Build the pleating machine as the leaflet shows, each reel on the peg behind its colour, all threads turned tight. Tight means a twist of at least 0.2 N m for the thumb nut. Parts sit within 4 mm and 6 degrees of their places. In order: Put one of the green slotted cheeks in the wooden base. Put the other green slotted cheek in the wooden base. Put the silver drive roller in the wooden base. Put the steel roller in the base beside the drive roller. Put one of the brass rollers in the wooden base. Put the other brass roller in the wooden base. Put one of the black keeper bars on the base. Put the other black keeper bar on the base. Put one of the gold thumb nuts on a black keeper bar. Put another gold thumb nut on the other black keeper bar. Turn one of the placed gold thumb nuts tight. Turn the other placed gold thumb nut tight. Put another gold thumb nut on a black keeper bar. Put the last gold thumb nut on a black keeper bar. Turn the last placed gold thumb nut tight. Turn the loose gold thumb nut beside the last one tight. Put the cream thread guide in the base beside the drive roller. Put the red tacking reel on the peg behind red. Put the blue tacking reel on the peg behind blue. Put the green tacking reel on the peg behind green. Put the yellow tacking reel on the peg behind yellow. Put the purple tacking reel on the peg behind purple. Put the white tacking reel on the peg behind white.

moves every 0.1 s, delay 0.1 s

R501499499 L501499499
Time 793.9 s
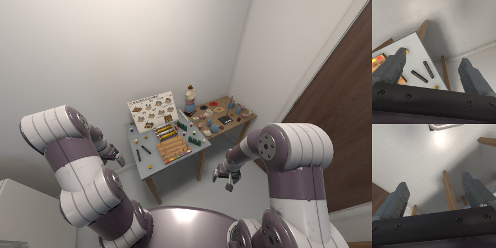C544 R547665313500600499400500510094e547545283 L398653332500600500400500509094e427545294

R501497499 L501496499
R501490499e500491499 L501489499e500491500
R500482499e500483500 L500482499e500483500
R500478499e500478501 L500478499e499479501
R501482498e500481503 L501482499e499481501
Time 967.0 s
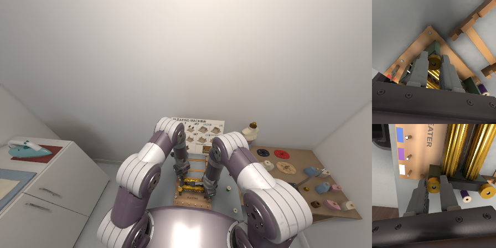C544 R528701310500600500479500598023e530575302 L490701339499600500586500550023e482577321

hold
hold
hold
hold
R500495499500500501500 L500495499
R499487499500500503500 L500488499
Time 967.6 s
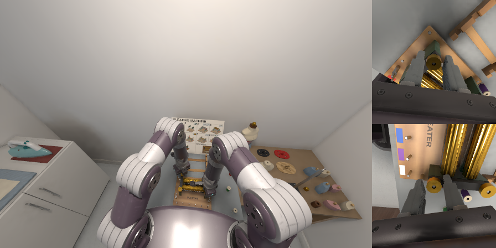C544 R528701310500600500480500598034e530575302 L490701339499600500587501549034e482577321

R503482504499498503500 L496485503500495500500
R511483513499494502500 L490488509500487500500
R521488526500490501500 L484494518500474500500
R530495540501485500500 L478499526500460500500
R535502547501480499500 L476502528500452500509
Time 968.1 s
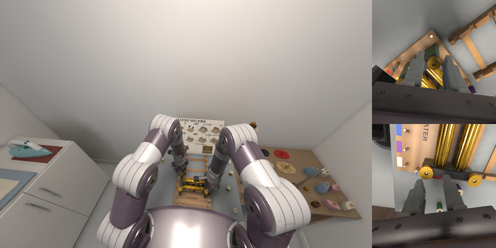C544 R530694315496600499475500597034e536568307 L487696342500600500580500560034e478573322

R538507550501477499500 L477504527500449500500
R539510549502475499500 L478505524500449500500
R540510548504474499500 L480504521501451501500
R540510549504473498500 L480503520501450501500
R539509550504473497500 L481504520500450501500
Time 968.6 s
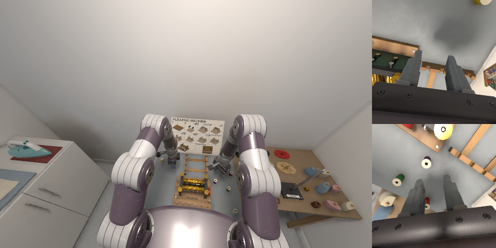C544 R551697341496600500436498577034e552573321 L474698356500600500496500600043e467578327

R539510550504473496500 L481505521500449500500
R539510551505474496500 L481505521500450500500
R538511551504475496500 L481504520500450501500
R537513549503476496500 L482504520500450501500
R535516546503479497500 L481505521501449501500
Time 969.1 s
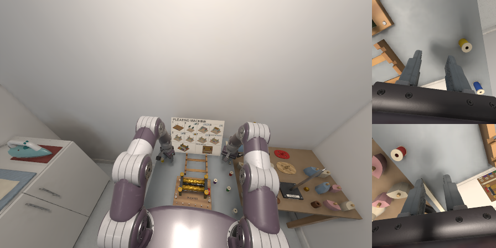C544 R572703368500600505408498538034e563588326 L464701368500600499418501558043e460584332

R529519538503484498500 L481506521501450500500
R520519527503488498500 L480506521500450500500
R511517515502492498500 L479506523500450500500
R504511507501496499500 L477508524500450501500
R500505502 L476509525501452501500
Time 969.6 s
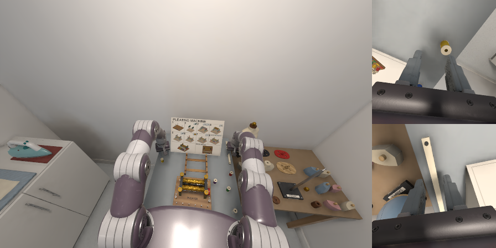C544 R585713385501600508401500512034e569613327 L454704380500600499405500469043e453593336

L480510523501460500500
L485510516501471500500
L492507508501483500500
L497503503
hold
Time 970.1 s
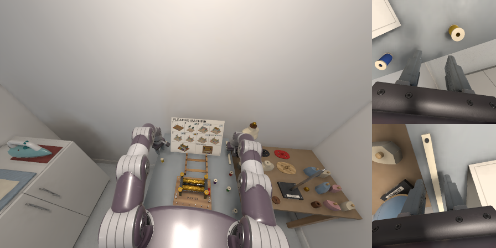C544 R586714386501600508401500511034e569616327 L445709390500600499442500419043e448605338

hold
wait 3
R499499498
hold
R499498499
hold
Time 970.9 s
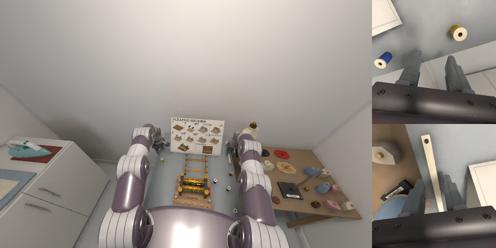C544 R586714386501600508401500511034e569616327 L445709390500600500442500418043e447606338

hold
R500506497
R499513496
R499517496
R500516498
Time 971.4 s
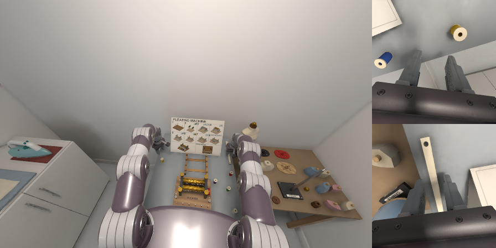C544 R585718386501600508401500511034e569618327 L445709390500600500442500418043e447606338

R500513498
R500508499501499500466
R500503499
hold
R499499498
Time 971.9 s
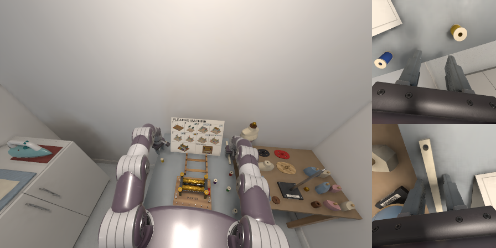C544 R586723386501600509400500510034e568626326 L445709390500600500442500418043e447606338

hold
hold
R500497498
R500490498
R500479498
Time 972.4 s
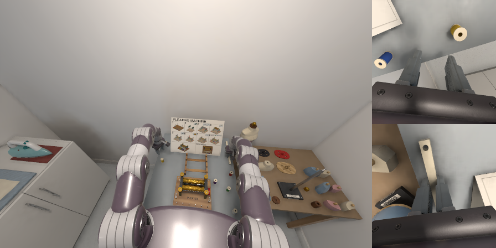C544 R585723385501600509400500510013e568625326 L445709390500600500442500418043e447606338

R499464495
R498454490
R498451481
R496456472
R490465460499495500500
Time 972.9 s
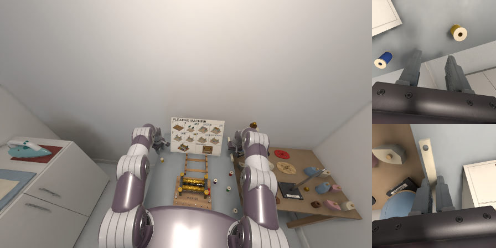C544 R585703380501600510401501510013e569601327 L445709390500600500442500418043e447606338

R482475451498489500500
R472483448497482500500
R463488448497476500500
R457492450498472500500
R455493452498471500500
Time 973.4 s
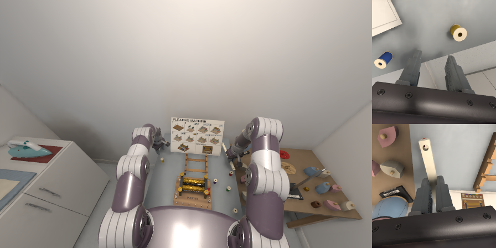C544 R572693356500600508402501481013e565575320 L445709390500600500442500418043e447606338

R454493452498468500500
R455494452498467500500
R454494452499466501500
R455494453499466501500
R455494452499467501500
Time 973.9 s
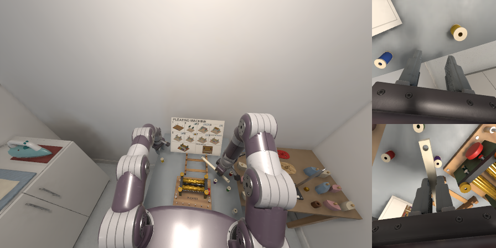C544 R548689332496600505428501430013e551565313 L445709390500600500442500418043e448606338

R454495451499468501500
R454499452499469502500
R456504454499472502500
R462512460500477502500
R470520469500482502500
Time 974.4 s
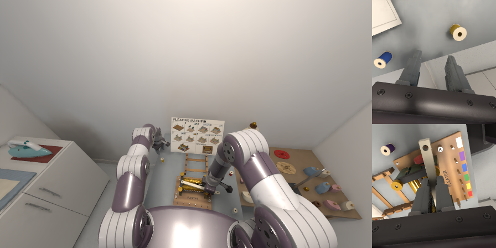C544 R525689308494600502474500403013e535564294 L445709391500600500442500418043e448606339

R481528480500488502500
R491532490500493502500
R497529496500496501500
R500520499
R500510499
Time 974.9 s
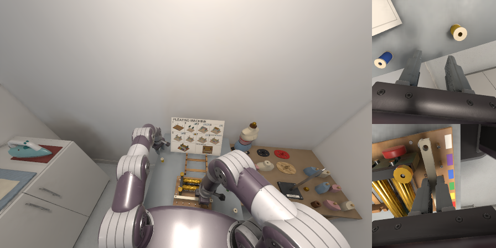C544 R518704301492600501491500400013e529578286 L445709391500600500442500418043e448606339

hold
hold
hold
R501500499
hold
R500500500
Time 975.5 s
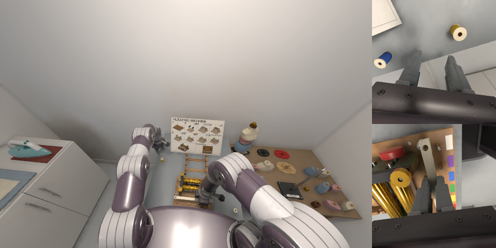C544 R518706301492600501491500400013e530581286 L445709391500600500442500418043e448606339

R500500502
R500501504500500501500
R499501505
R499501504499500500500
R500501504
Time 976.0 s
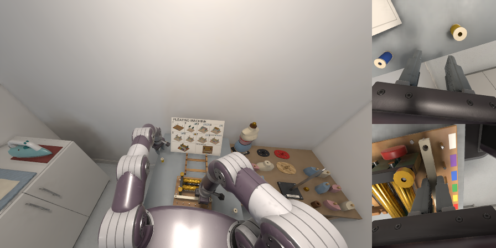C544 R518706303491600501491500400013e530581287 L445709391500600500442500418043e448606339

R500503503
R500504501
R501505499
R501504499
R500505499
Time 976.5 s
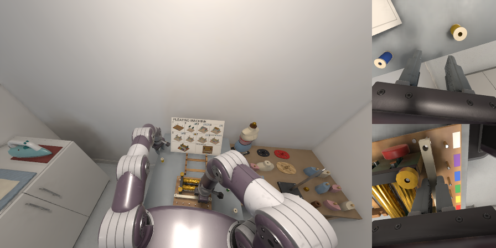C544 R518708304492600500491499400013e529583290 L445709391500600500442500418043e448606339

R500505499
R500505499e500505503
R501504499e499505504
R501504499e499505504
R501505499
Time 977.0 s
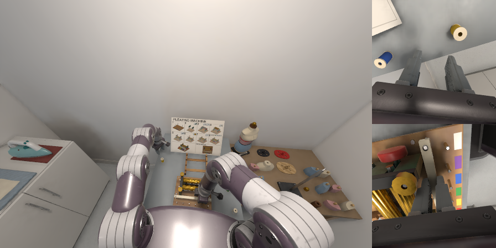C544 R518711304491600500491499400013e529586290 L445709391500600500442500418043e448606339

R500499499500500500500
hold
hold
hold
hold
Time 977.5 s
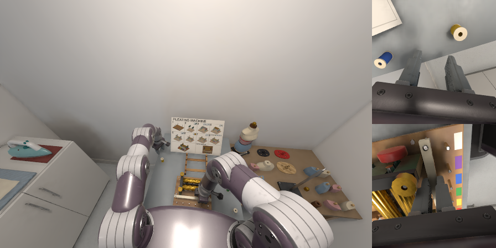C544 R518711304491600500490499400013e529586290 L445709391500600500442500418043e448606338

hold
R501493499500500499500
R501488499
R500485499
R500487499
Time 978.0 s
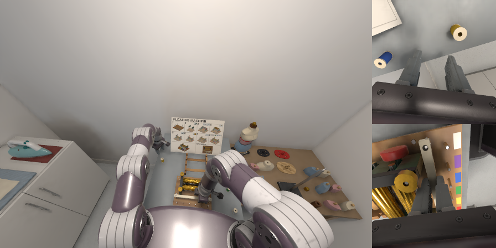C544 R518709304492600500490499400013e529583291 L445709391500600500442500418043e448606339

R501492498
hold
R500499499
hold
hold
